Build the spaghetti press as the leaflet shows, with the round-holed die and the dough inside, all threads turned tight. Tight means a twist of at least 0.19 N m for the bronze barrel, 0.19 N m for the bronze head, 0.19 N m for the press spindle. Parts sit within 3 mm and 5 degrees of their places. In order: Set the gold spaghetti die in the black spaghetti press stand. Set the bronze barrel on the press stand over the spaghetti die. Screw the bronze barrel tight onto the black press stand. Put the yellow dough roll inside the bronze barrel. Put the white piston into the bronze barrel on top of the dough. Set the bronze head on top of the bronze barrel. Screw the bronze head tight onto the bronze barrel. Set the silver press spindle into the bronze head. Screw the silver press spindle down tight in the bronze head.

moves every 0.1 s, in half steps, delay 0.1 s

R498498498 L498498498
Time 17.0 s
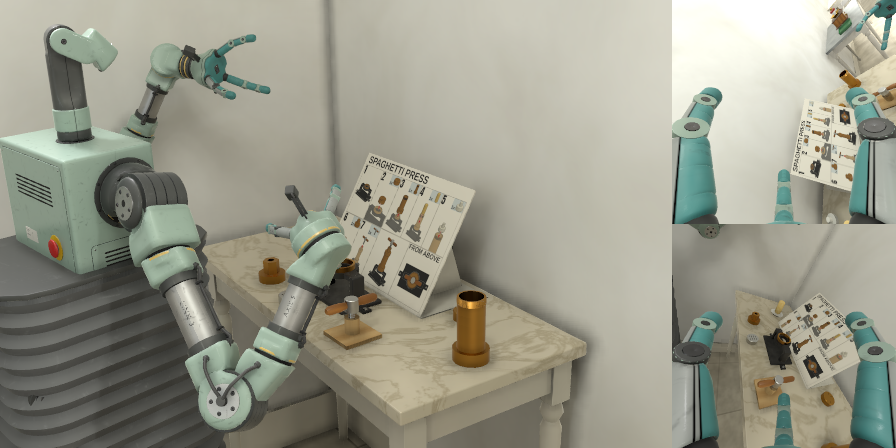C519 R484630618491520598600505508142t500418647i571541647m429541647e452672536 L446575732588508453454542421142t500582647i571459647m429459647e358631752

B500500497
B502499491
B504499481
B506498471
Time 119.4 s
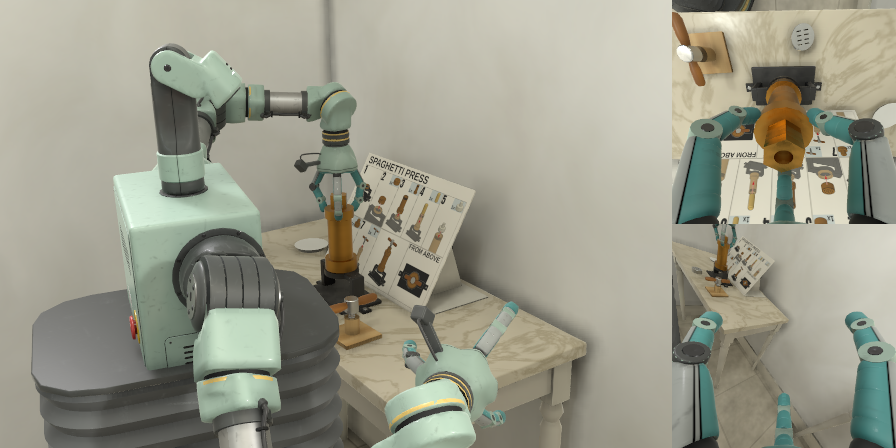C519 R538630487532521592594505466142t500418647i571541647m429541647e475672425 L495647695500600500426500567060t500537646i533481646m466482646e426582677

L499496496500652500500i478513492
L497496496500652500500e506492499
L497496496500650500500m523511492
L497496496500650500500
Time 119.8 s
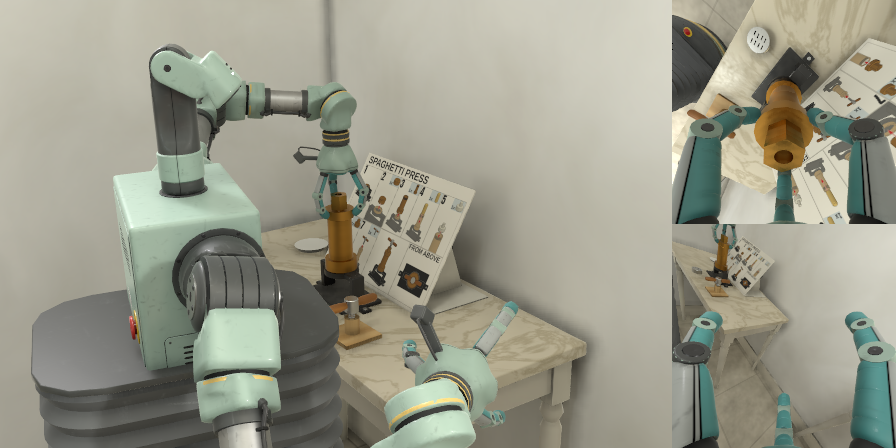C519 R538630488532521592594505466142t500418647i571541647m429541647e475672425 L495647695500600500511500599060t500537646i533481646m466481646e427581677

L497496496500650500500e506494499
L497496496500650500500
L497496496498650500500
L497496496498650500500
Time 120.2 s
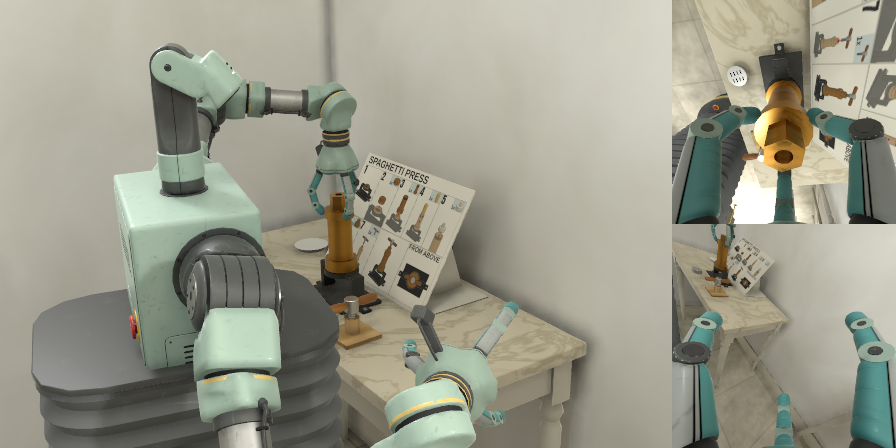C519 R538630488532521592594505466142t500418647i571541647m429541647e475672425 L495647695500600500574500567060t500537646i533481646m466481646e427579677

L497496496500652500500e504492497
L497496496500652500500
L497496496500650500500
L497496496500650500500
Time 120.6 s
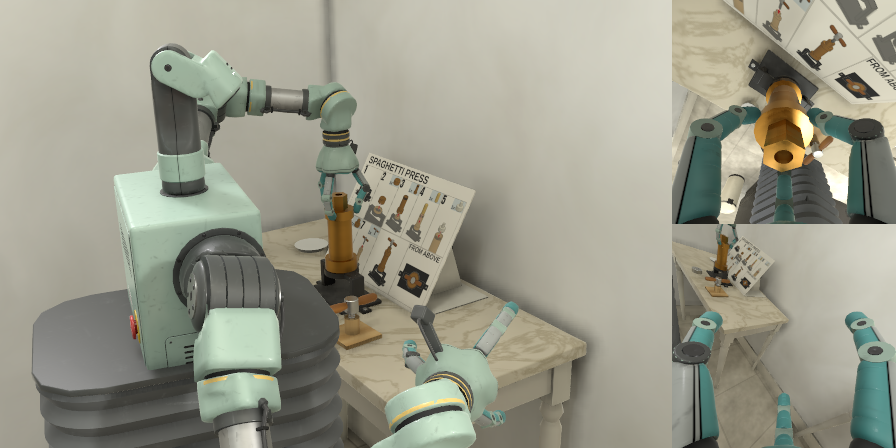C519 R538630488532521592594505466142t500418647i571541647m429541647e475672425 L495647695500600500598500479060t500537646i533481646m467481646e427578676

L498496498500650500500e506494499
L498496498500650500500
L496496499500650500500
L496496499500626500500
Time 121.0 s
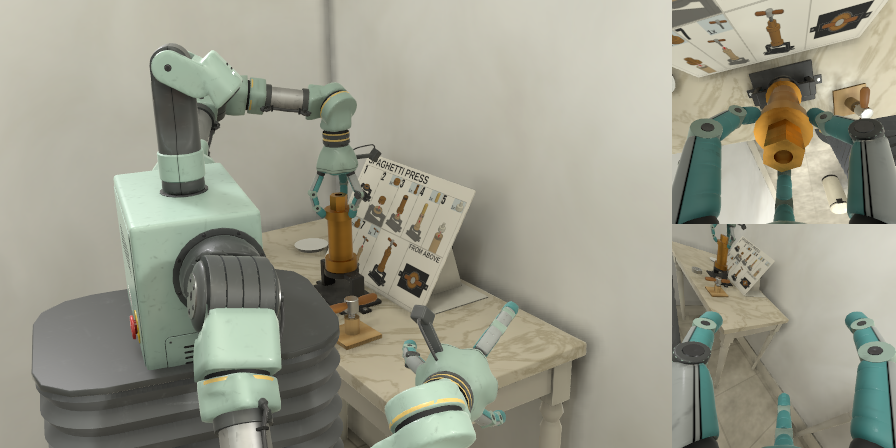C519 R538630487532521592594505466142t500418647i571541647m429541647e475672425 L495647694500600500559500420060t500537646i533481646m467481646e428577676

L498496498500582500500
hold
hold
hold
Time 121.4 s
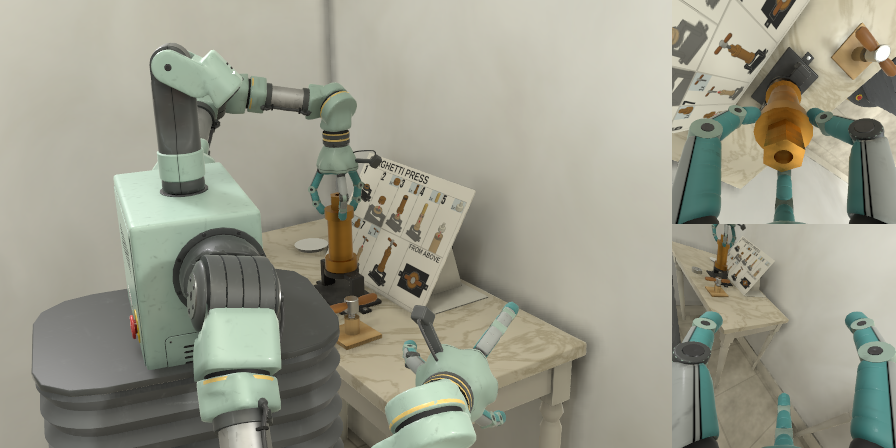C519 R538630487532521592594505466142t500418647i571541647m429541647e475672425 L495647694500600500517500402060t500537646i534481646m467481646e428576676

hold
Lt500487497i482509495m518508495
L498494498500498500500t500496499i494503499m506503499
L498496498500496500500t500501500i501500500m499500500
L498496498500490500500t500502500i502499500m498499500
L498496498500464500500t500503500i502498500m497499500e502506502
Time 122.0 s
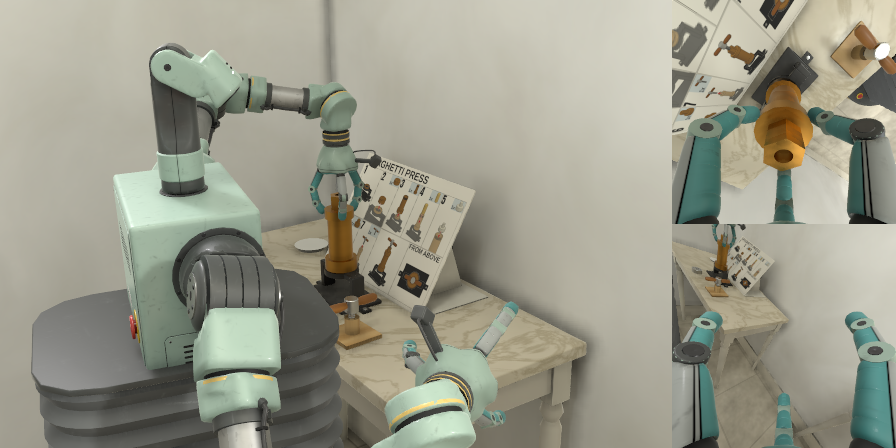C519 R538630487532521592594505466142t500418647i571541647m429541647e475672425 L495647694500600500520500402065t500540646i536481647m465480646e428576676

L498496498500432500500t500504500i503498500m497498500
L498498498500394500500t500505500i504497500m496498500
L498498498500368500500i503498500m497498500e500508502
L498498498500350500500
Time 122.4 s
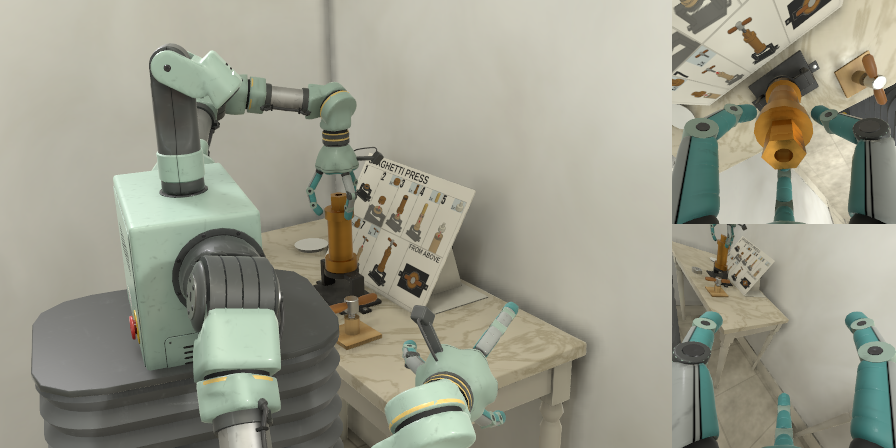C519 R538630487532521592594505466142t500418647i571541647m429541647e475672425 L495647695500600499570499429073t500545646i539478647m461478646e428577676

L498498498500344500500
L498496498500340502500e503510504
L498496498500340502500
L498496498500340500500
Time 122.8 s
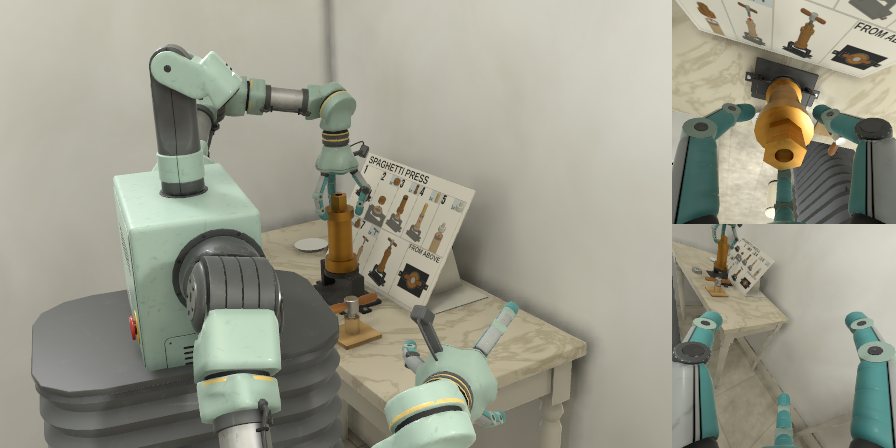C519 R538630487532521592594505466142t500418647i571541647m429541647e475672425 L495647694500600499600500498074t500545646i539478647m461478646e427578676

L498498498502340500500
L498498498502340500500e503510504
L500496498500340500500
L500498498500340500500
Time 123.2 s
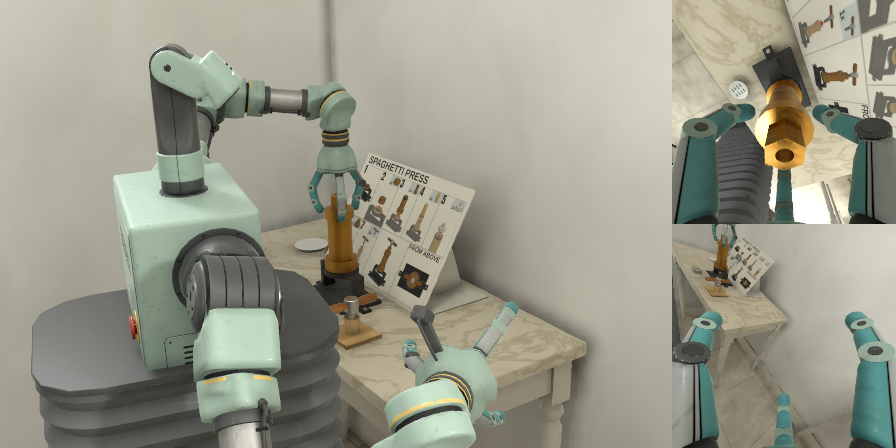C519 R538630487532521592594505466142t500418647i571541647m429541647e475672425 L495647694500600500556500583074t500545646i539478647m461478646e427580677

L500496498500340500500e505510503
L498498498500340500500
L498496498500340500500
L498498498500340500500
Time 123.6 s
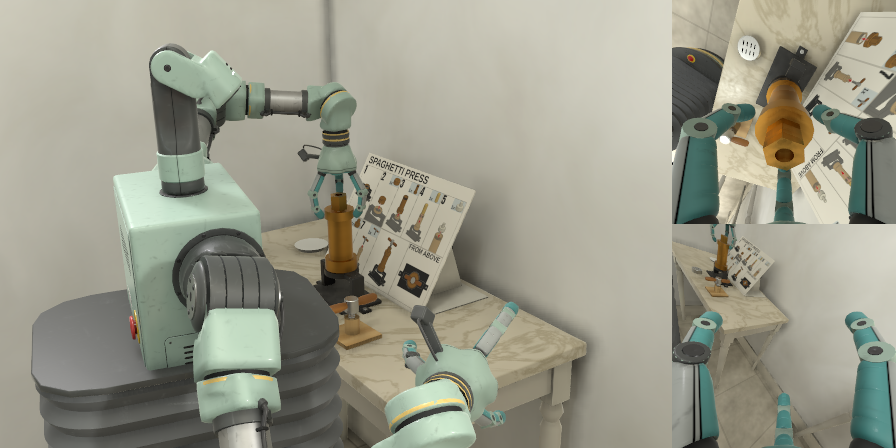C519 R538630487532521592594505466142t500418647i571541647m429541647e475672425 L495647695500600500482500598074t500545646i539478647m461478646e427581677

L498496498500340500500e505510503
L498498498500340500500
L498498498500340500500
L498496498500340500500
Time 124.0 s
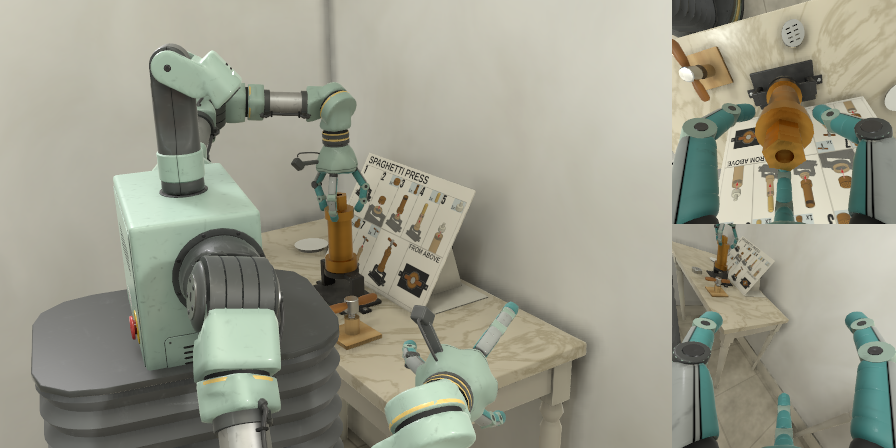C519 R538630487532521592594505466142t500418647i571541647m429541647e475672425 L495647695500600500408500538074t500545646i539478647m461478646e426583678

L498496498500348500500e505510503
L498496498500390500500
L498498498500438500500
hold
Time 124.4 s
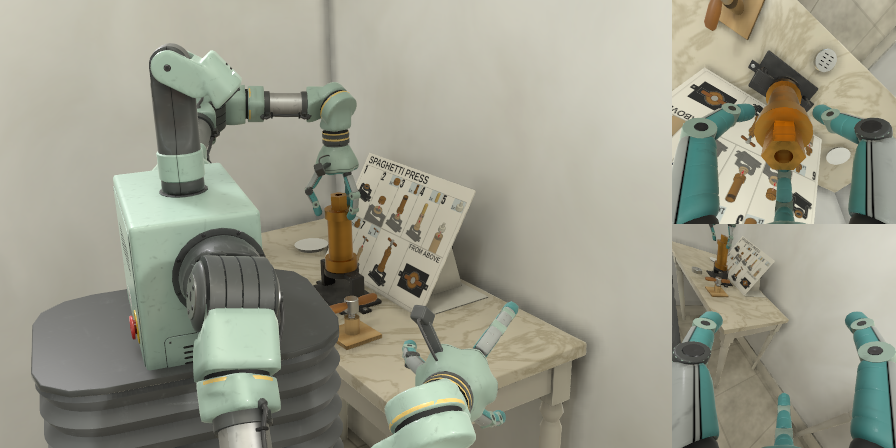C519 R538630487532521592594505466142t500418647i571541647m429541647e475672425 L495647695500600500402500482074t500545646i539478647m461478646e426584678

hold
hold
hold
Lt500495500i495502500m504502500
L500496498500502500500
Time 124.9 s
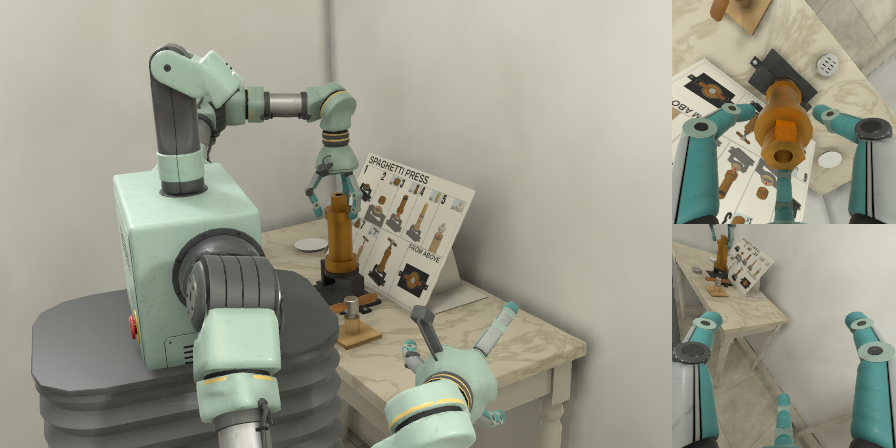C519 R538630487532521592594505466142t500418647i571541647m429541647e475672425 L495647695500600500402500479073t500544646i539478647m461478646e426584678

L500496498500504500500m504502500
L500496498500506500500t500496500i496503500m504502500
L498498498500508500500t500496500i496503500m504502500
L498498498500516500500t500501500i499501500m501500500
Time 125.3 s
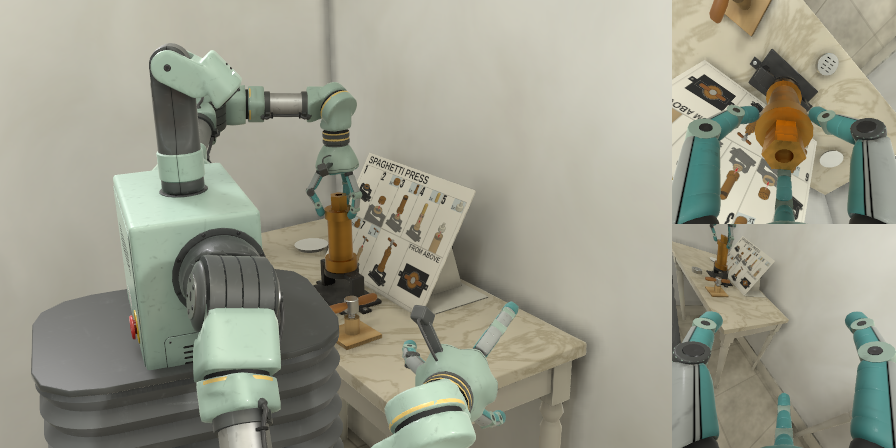C519 R538630487532521592594505466142t500418647i571541647m429541647e475672425 L495647694500600500402500482064t500539646i534480647m465480647e426584678

L498498498500534500500t500490498i487508496m514507496
L498498498500558500500t500480494i474515490m526515490
L498496498500592500500t500473491i467519484m534519485
L498496498500620500500t500476492i469518486m531517487e506494499
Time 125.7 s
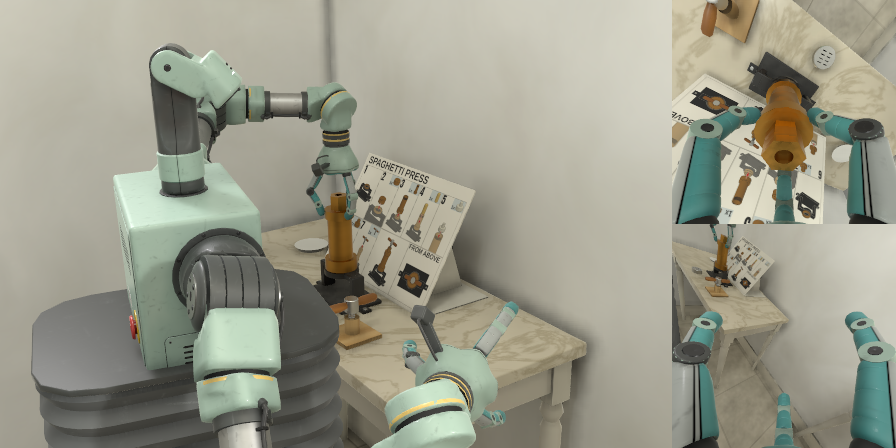C519 R538630487532521592594505466142t500418647i571541647m429541647e475672425 L495647694500600500400500509060t500537646i533481646m466481646e427583678

L498496498500640500500t500478492i472517487m529515488
L500496498500648500500t500480494i474515489m527514490
L500496498500650498500t500482494i475514490m525513491
L500496498500650498500i476514491e502492498
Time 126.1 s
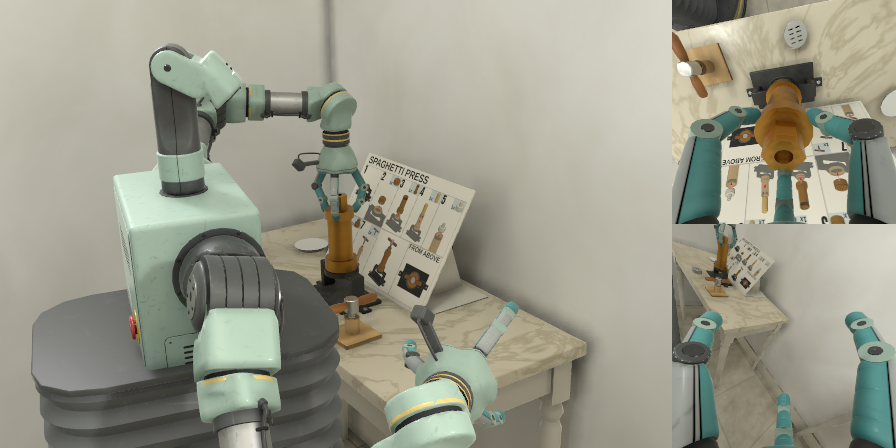C519 R538630488532521592594505466142t500418647i571541647m429541647e475672425 L495647695500600500444500583060t500537646i533481646m466481646e427582677

L500496498500650498500t500483495i477514491m524512492
L498496498500650500500i477513491
L498496498500650500500e502492498
L497496496500652500500
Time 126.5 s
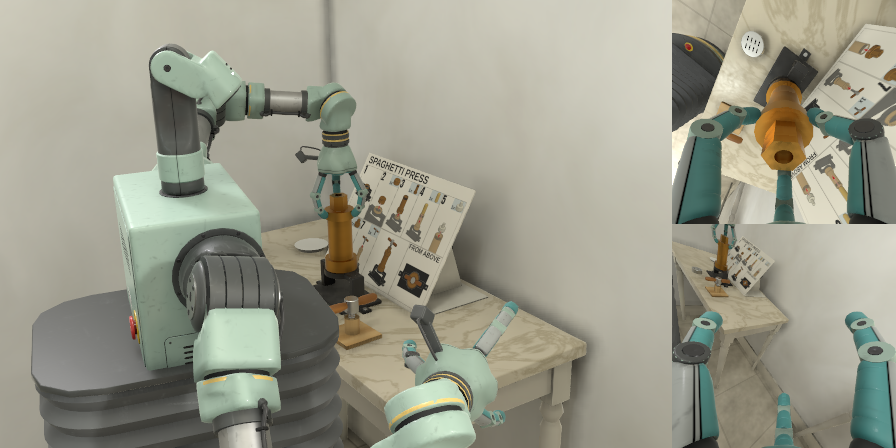C519 R538630488532521592594505466142t500418647i571541647m429541647e475672425 L495647695500600500514500599060t500537646i533481646m466481646e427580677

L497496496500652500500
L497496496500652500500e508492498
L497496496500650500500
L497496496500650500500
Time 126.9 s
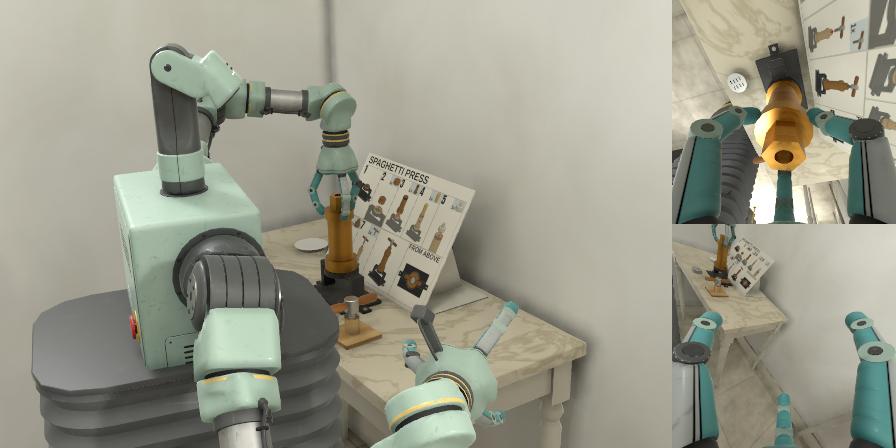C519 R538630488532521592594505466142t500418647i571541647m429541647e475672425 L495647695500600500583500556060t500537646i533481646m466481646e427579677

L497496496500650500500
L497496496500650500500e504492497
L497496496500650500500
L497496496500650500500
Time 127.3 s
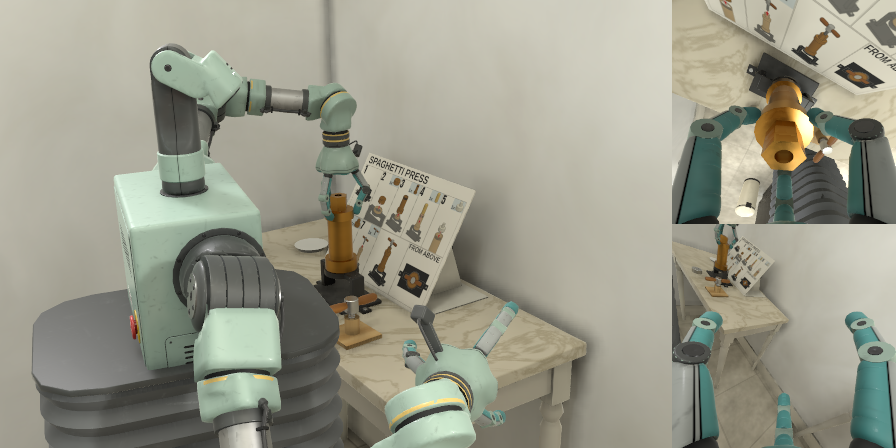C519 R538630488532521592594505466142t500418647i571541647m429541647e475672425 L495647695500600500597500476060t500537646i533481646m466481646e427578676

L497496496500650500500e508492498
L497496496500648500500
L498496498500636500500
L495496497500618500500t500483495i478513492m524510492
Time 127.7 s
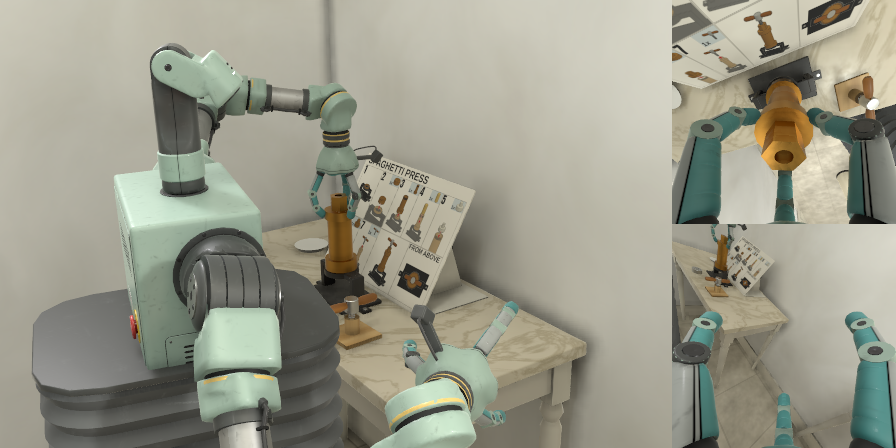C519 R538630488532521592594505466142t500418647i571541647m429541647e475672425 L495647694500600499543500410060t500537646i530476646m464486646e428577676

L496496499500594500500t500483495i480516492m525508492e506498499
L498496498500574500500i484523492m528501492
L500496500500548500500t500484495i487528492m527494493
Lt500486496i489528493m526492494
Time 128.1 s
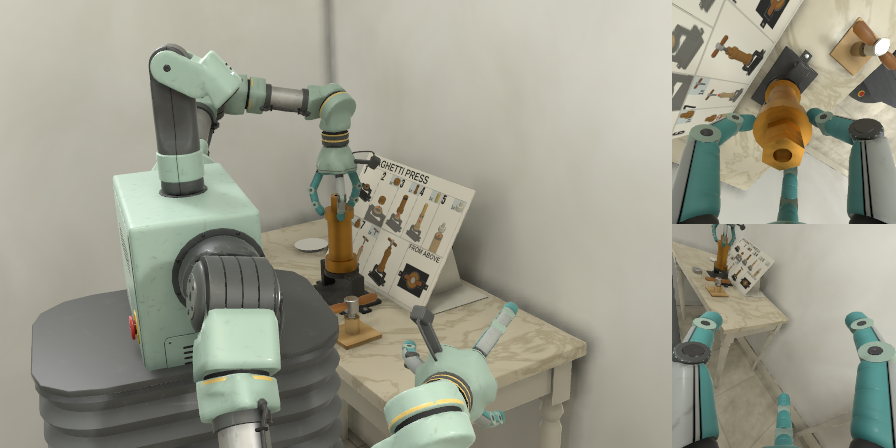C519 R538630487532521592594505466142t500418647i571541647m429541647e475672425 L494647694500600499507499400059t500538646i527472646m466488646e428576676

Li492530493m524492494
L500496498i492530493
Lt500483495i491531492m525496494
Lt500481494i489533490m526498493
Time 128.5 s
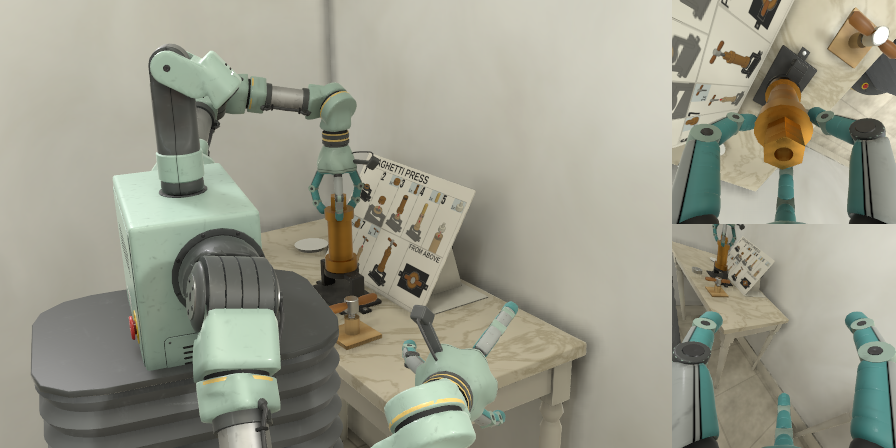C519 R538630488532521592594505466142t500418647i571541647m429541647e475672425 L494647695499600499506499400060t500539646i528474646m467484646e428576676

Lt500490498i491514497m512502498
L499498496500508500500t500499500i499498500m499503500
L499496496500510500500t500501500i501498500m497502500
Lt500502500i503498500m497501500
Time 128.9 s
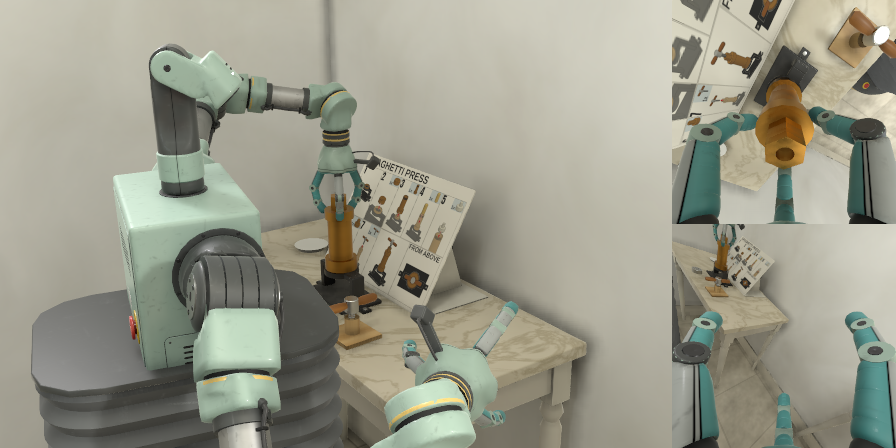C519 R538630487532521592594505466142t500418647i571541647m429541647e475672425 L495647695499600500503500400064t500541646i529472646m465482646e428576676

L497488496500506500500t500503500i504499500m498500500
L497470496t500505500i507500500m496498500
L499442496t500503500i507502500m496496500
L498412492t500502500i506504500m497496500
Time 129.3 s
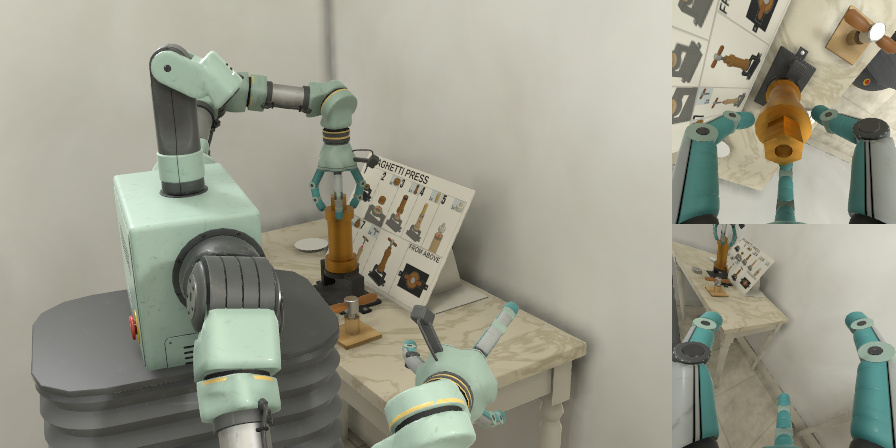C519 R538630487532521592594505466142t500418647i571541647m429541647e475672425 L495643694499600500501500400072t500545646i535472646m461481646e428574675

L500396471i504504500m499497500
L503396436e494450479
L507424403500496500500
L509470376500490500500i501501500
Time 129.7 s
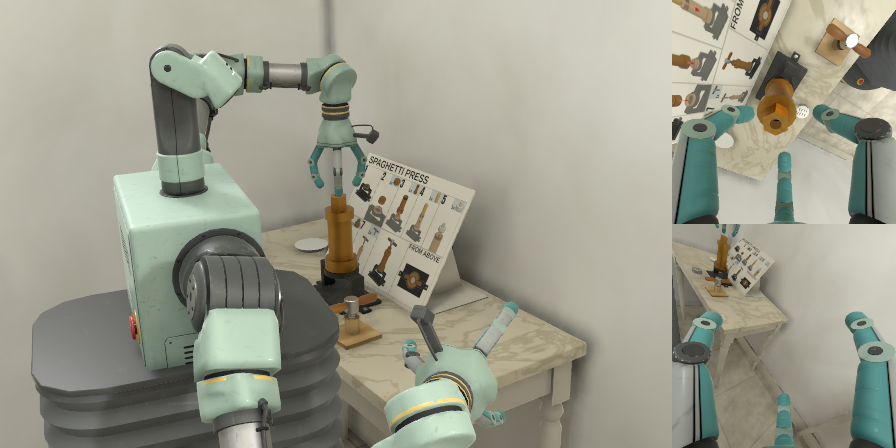C519 R538630487532521592594505466142t500418647i571541647m429541647e475672425 L496628687500600500501500400074t500545646i539476646m461478646e427566672

L511518365500480500500
L511554365500470500500
L509578374498458500500e527524511
L509592382498452500500e538532515
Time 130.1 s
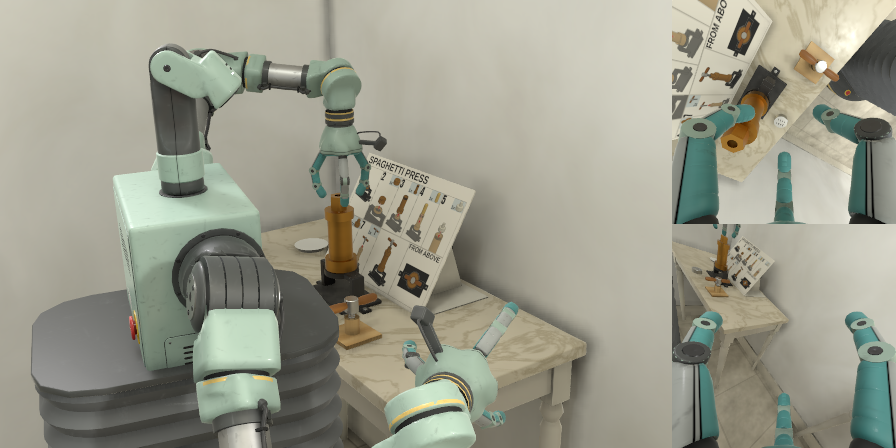C519 R538630487532521592594505466142t500418647i571541647m429541647e475672425 L498635663499600501519501402074t500545646i539477646m461478646e429566672

L507606394498448498500
L507616403500446498500
L504618420500450498500
L503612436500458498500
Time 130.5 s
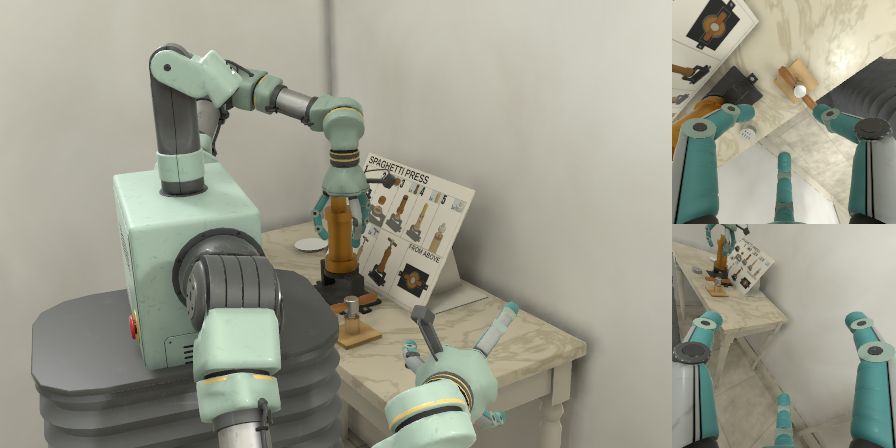C519 R538630487532521592594505466142t500418647i571541647m429541647e475672425 L499654648499600501546501411074t500545646i539477646m461478646e437572674

L502596459498470498500
L499574476498480498500e532538508
L498548488498488498500
L497526495
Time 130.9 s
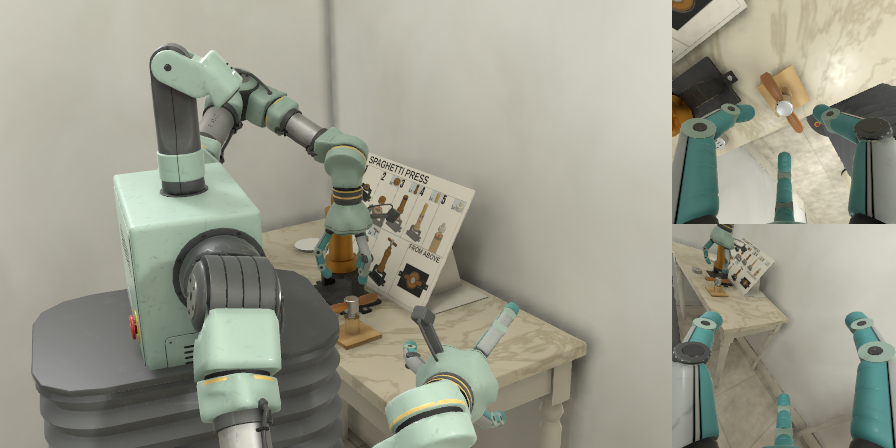C519 R538630487532521592594505466142t500418647i571541647m429541647e475672425 L500666644499600500555500417074t500545646i539477646m461478646e444577675

hold
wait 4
L498498502
hold
L498498502
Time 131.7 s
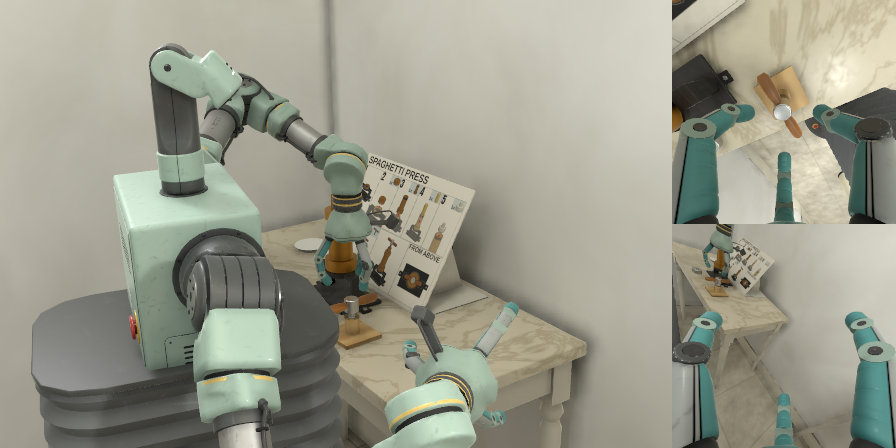C519 R538630487532521592594505466142t500418647i571541647m429541647e475672425 L500667644500600499556500417074t500545646i539477646m461478646e444578675

hold
hold
L496512501502500500500t500499500i499501500m501500500
L496528503t500492499i491506499m510505499
L496548501t500497500i497502500m503501500
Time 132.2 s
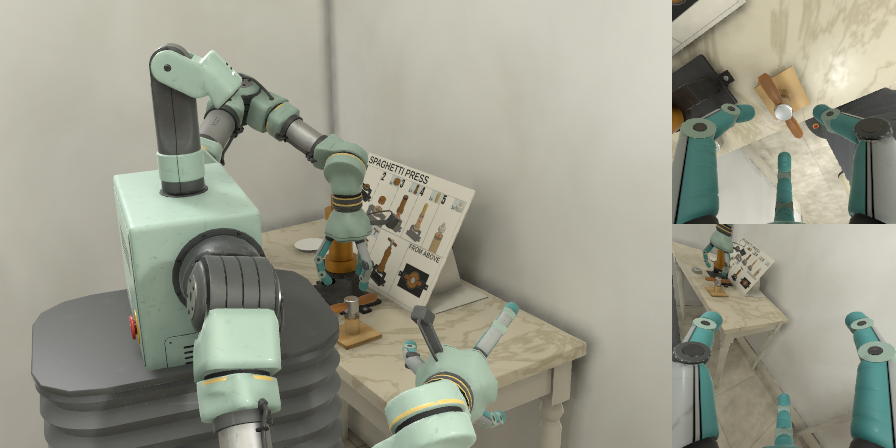C519 R538630487532521592594505466142t500418647i571541647m429541647e475672425 L500668644500600500556500417073t500545646i539477646m461478646e444579675

L498560502502502500500t500493499i492505499m508504499e530510498
L498566500t500501501i501499501m499499501e543506491
L498564500e545500489
L498552498e539502490
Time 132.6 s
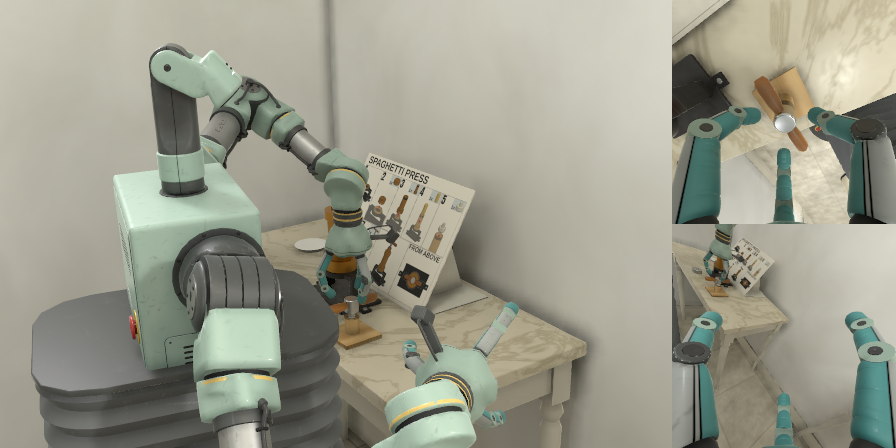C519 R538630487532521592594505466142t500418647i571541647m429541647e475672425 L500678645500600501555501417061t500539646i533481646m467481646e450581674

L498536500t500501500e529500492
L498518500
hold
Lm499500500
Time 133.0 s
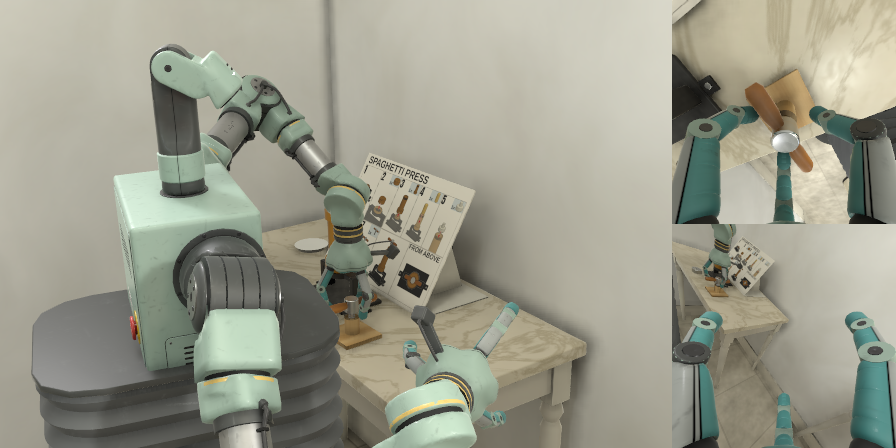C519 R538630487532521592594505466142t500418647i571541647m429541647e475672425 L500684645500600501555501417065t500541647i535480647m465480647e453581673

hold
L498498498
hold
Lt500491500i493504500m508504500
Lt500488500i489506500m511506500
Lt500488500i489506500m511506500
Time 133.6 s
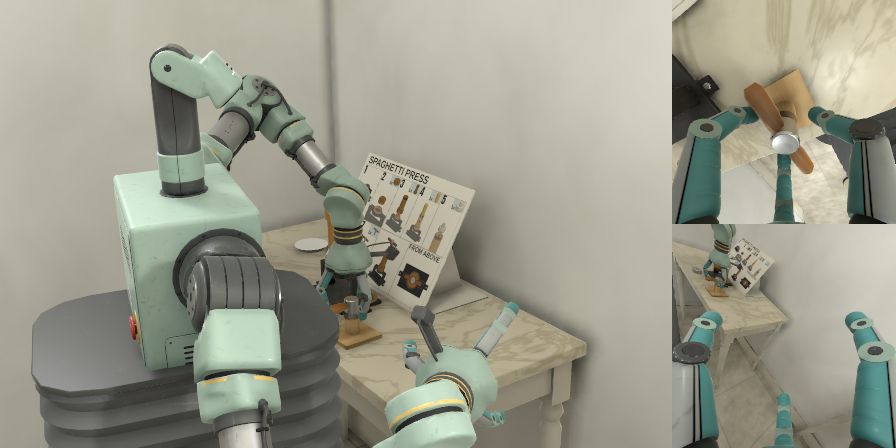C519 R538630487532521592594505466142t500418647i571541647m429541647e475672425 L500684645500600501555501417049t500532647i528484647m472484647e453581673

Lt500488500i489506500m511506500
Lt500488500i489507500m511506500
Lt500493500i494504500m506503500
Lt500493497i490506496m510506496
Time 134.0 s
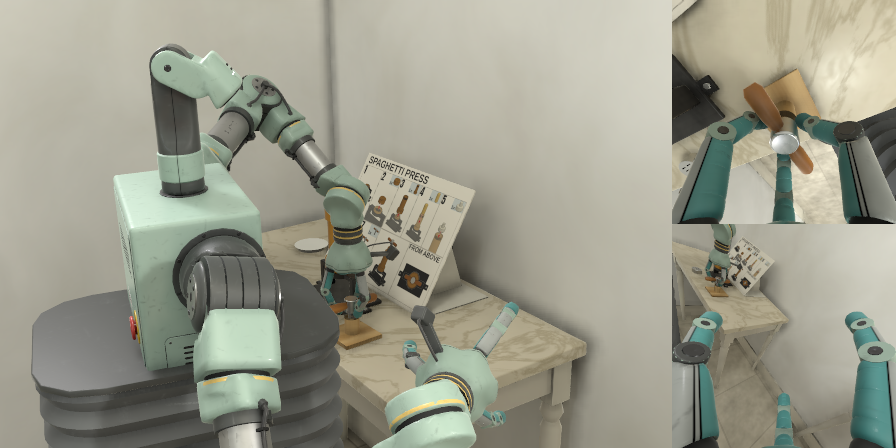C519 R538630487532521592594505466142t500418647i571541647m429541647e475672425 L500684645500600501555501417028t500522647i519489647m481489647e453581673

Lt500484491i480512487m519512487
Lt500475485i470518477m529517478
Li470518478m529517479
L498486500t500481490i477514485m522512486
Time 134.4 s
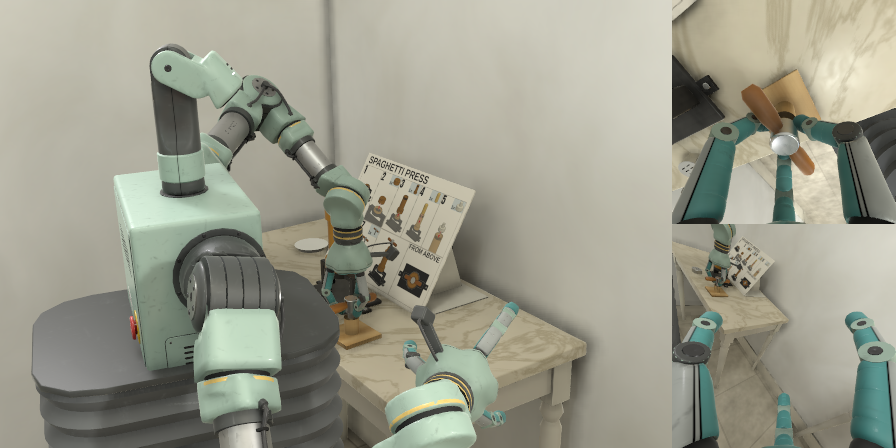C519 R538630487532521592594505466142t500418647i571541647m429541647e475672425 L500684645500600501555501417023t500520645i517490645m484491645e453581673

L498468500t500483491i480513487m519511488
L498440500500496500500
L498414500500488500500
L493394507500460500500t500482491i478514486m521512487
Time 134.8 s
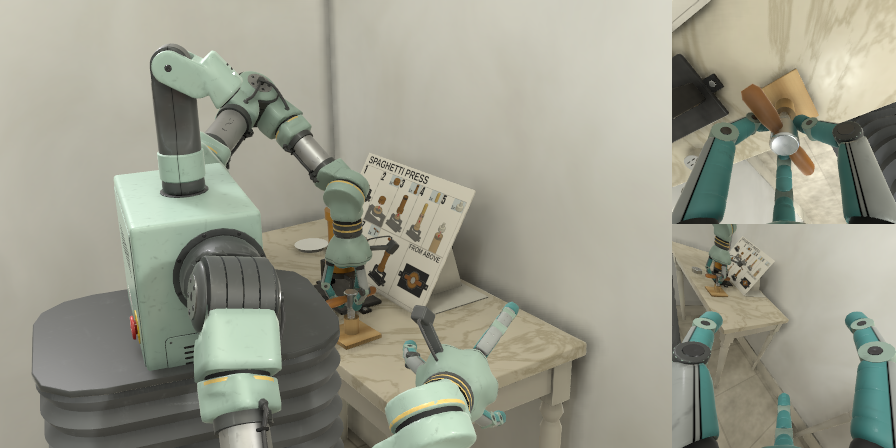C519 R538630487532521592594505466142t500418647i571541647m429541647e475672425 L500677645500600501557501418023t500521645i517490646m483491645e450577673

L486390519500422500500t500479489i475516483m524514484
L478396531500388500500t500477487i472517480m527515482
L475410540500370500500t500475486i471518478m528516480e426488507
L476422542500364500500
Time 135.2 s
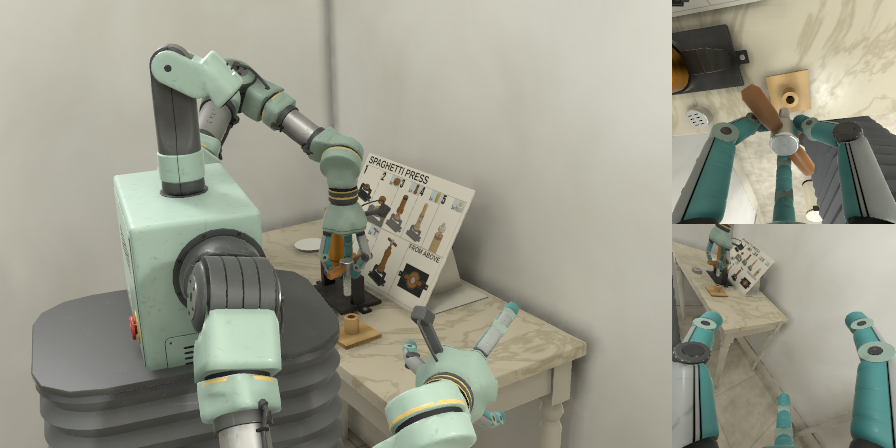C519 R538630487532520592594505466142t500418647i571541647m429541647e475672425 L497661649500600501590500456023t500520645i517490645m484491645e439571673

L478430543500362500500t500476486
L482436542500360500500
L484440542500360502500
L486442540500360502500e465498499
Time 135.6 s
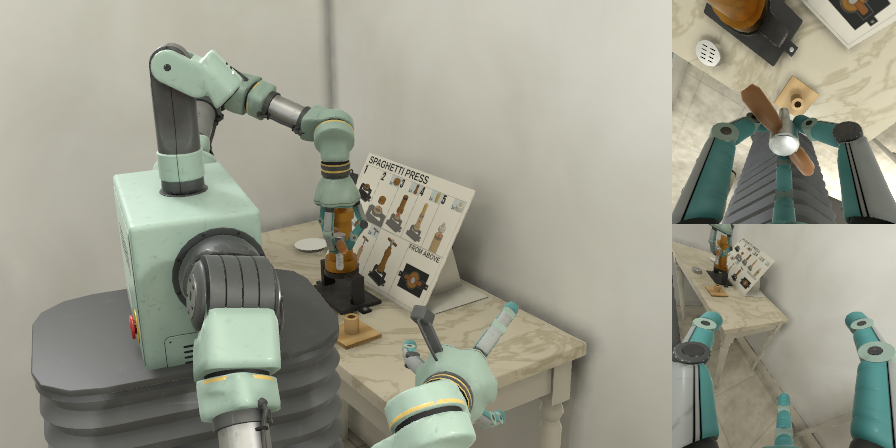C519 R538630487532521592594505466142t500418647i571541647m429541647e475672425 L494651656500600500595500532023t500520645i517490645m484491645e429571674

L486444540500360502500e469502500
L486446542500360500500
L488448543502362500500
L490448543502362500500
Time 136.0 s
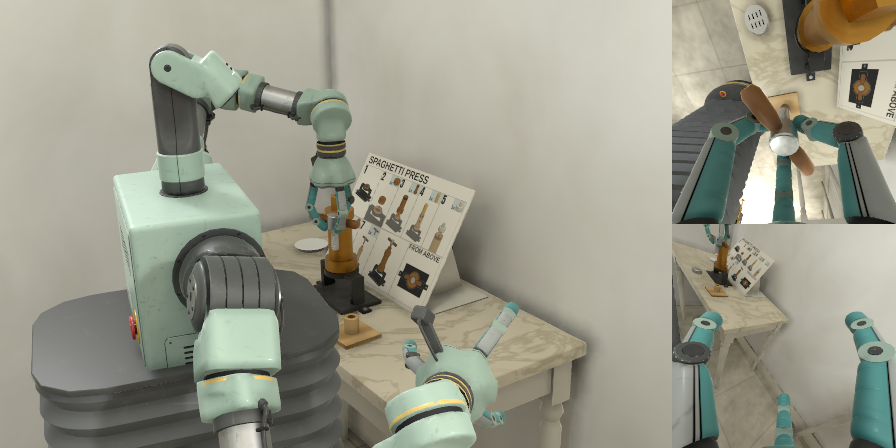C519 R538630487532521592594505466142t500418647i571541647m429541647e475672425 L492642663500600499545501589023t500520645i517490645m484490645e423571674

L492450542500362502500
L492450542500360502500e489496498
L493450544500360500500i472519478
L495448546502360500500
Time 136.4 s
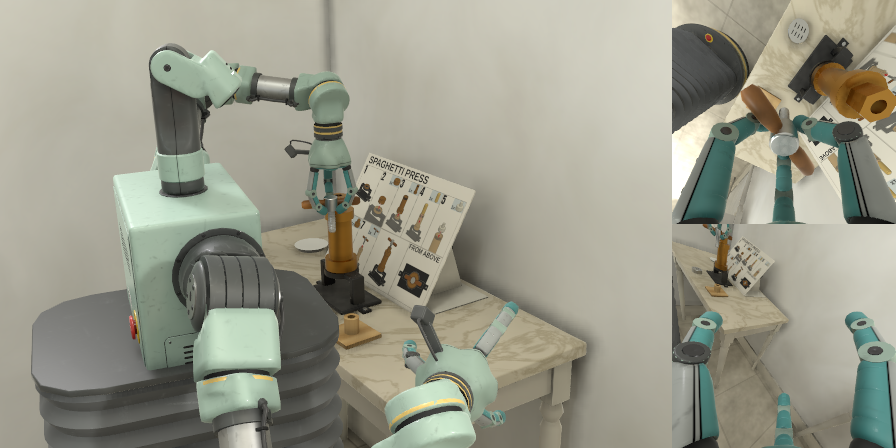C519 R538630487532521592594505466142t500418647i571541647m429541647e475672425 L491634671500600499461501592023t500520645i517490645m484490645e421571673

L498448549502360500500
L500446551500360500500
L503446553500360500500e511484494
L506446558500360500500
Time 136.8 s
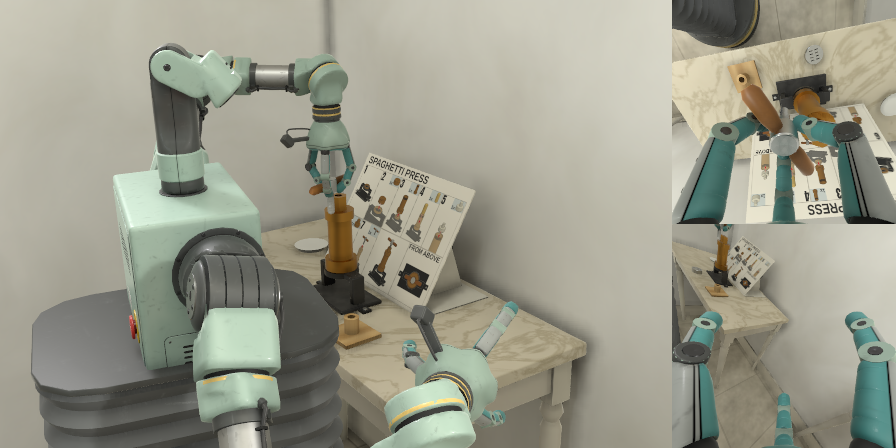C519 R538630487532521592594505466142t500418647i571541647m429541647e475672425 L491627679501600499411501546023t500520645i517490645m484490645e421568672

L507444564500360502500
L511448565500370500500
L515454562500388500500
L515466554502412500500
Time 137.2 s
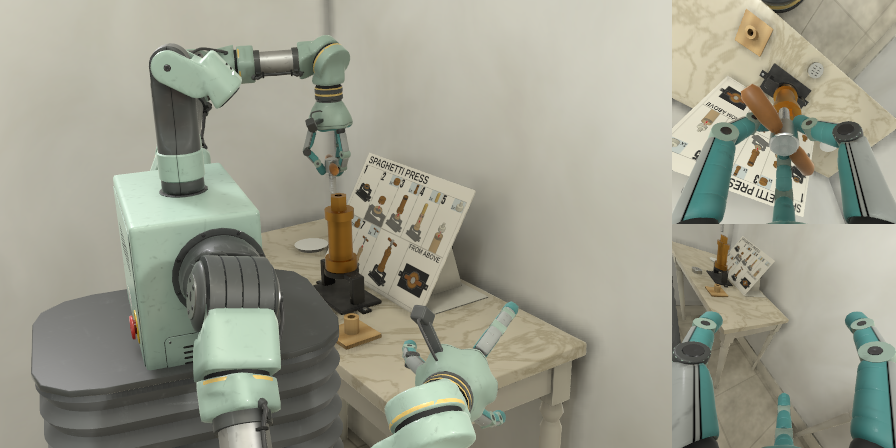C519 R538630487532521592594505466142t500418647i571541647m429541647e475672425 L493618690501600499405500468023t500520645i517490645m484490645e425565671

L512484540502438500500
L509496525502462500500
hold
hold
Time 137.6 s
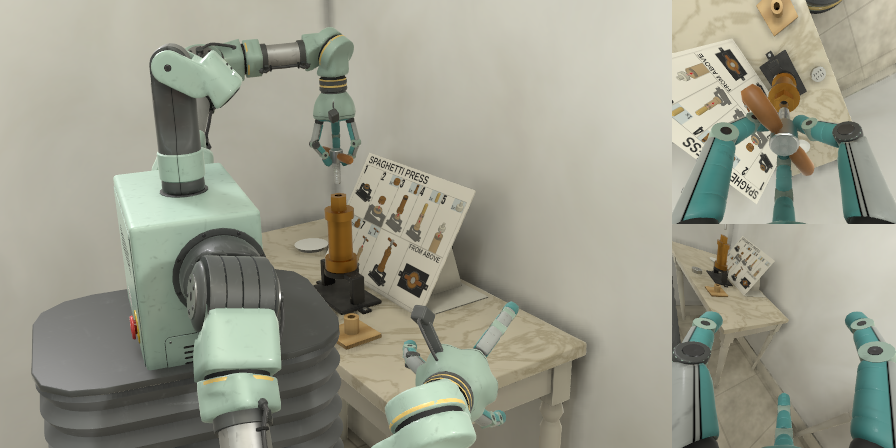C519 R538630487532521592594505466142t500418647i571541647m429541647e475672425 L495618695500600500414500449023t500520645i517490645m484490645e429563670

Li472520478m527516481
hold
hold
hold
hold
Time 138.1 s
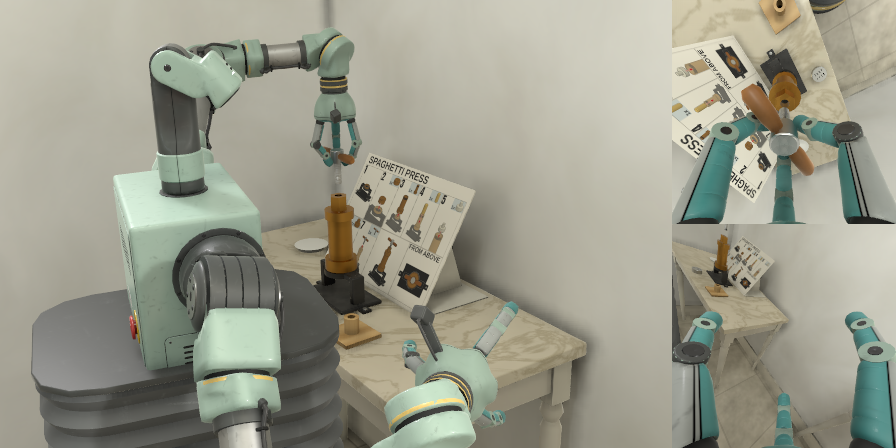C519 R538630487532521592594505466142t500418647i571541647m429541647e475672425 L495618695501600500414501448023t500520645i517490645m484491645e429564670

L497494496
hold
hold
L497496496
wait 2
L498506498
L498516498500502500500
L498528498e502520510
L498534498500504502500e502526512
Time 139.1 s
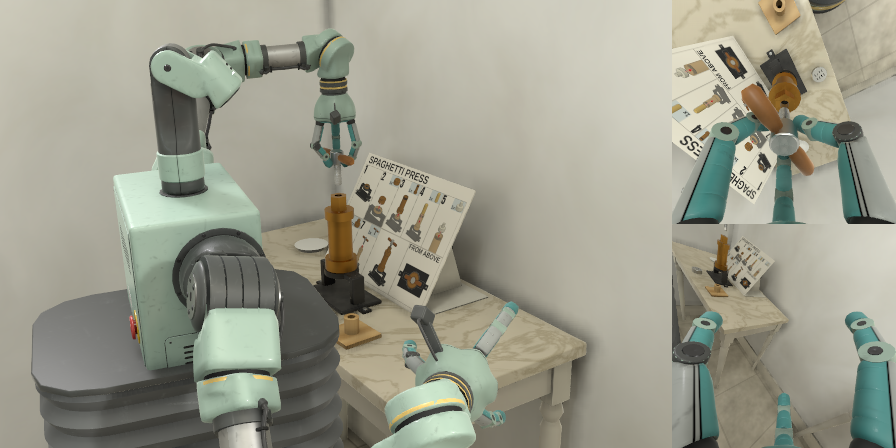C519 R538630487532521592594505466142t500418647i571541647m429541647e475672425 L495620695501600500414501449023t500520645i517490645m484491645e428565671

L498530498e502522510
L498522498
L498516498
L497512496
